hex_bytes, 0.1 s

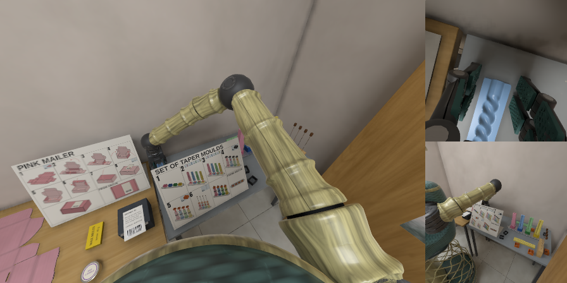R -332 698 565, -10 98 19, 89 0 46, 51. Base. Camera 721, 0 67 74, 100 0 0

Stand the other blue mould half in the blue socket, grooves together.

85E7FC81F8008008008AC800800800
